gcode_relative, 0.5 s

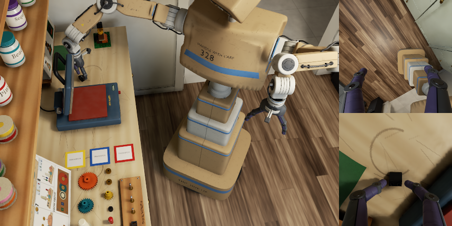R 278 -684 33, 0 0 -100, 39 92 0, 40, tips 0 -28 146, 0 28 147. L 351 278 273, 0 0 -100, 0 -100 0, 126, tips 0 75 146, 0 -74 147. Base. Camera 1201 250 1356, -55 -25 -80, -43 90 1

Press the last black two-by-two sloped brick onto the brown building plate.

T1 G91 G1 X-0.3 Y0.1 Z-7.6 A0.0 B0.0 C0.0 S13.1
T1 M100 (thumb) 0.0 11.9 -1.9
T1 M100 (index) 0.0 -14.0 -2.9
